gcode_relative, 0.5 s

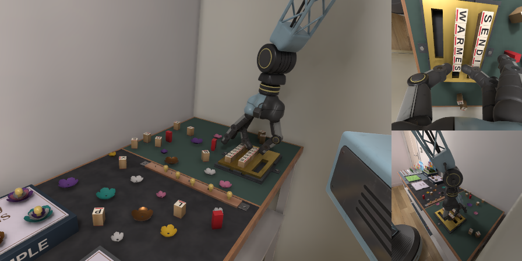R 676 226 47, 1 5 -100, 45 89 5, 20, tips 0 -23 175, 30 99 175, 0 21 177, -30 98 175. Base. Camera -102 374 394, 93 6 -37, 9 -99 6

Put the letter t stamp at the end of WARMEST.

G91 G1 X1.1 Y-0.3 Z16.3 A0.0 B0.0 C0.0 S22.8
M100 (index) 0.0 3.1 -2.1
M100 (ring) 0.0 2.7 -2.1
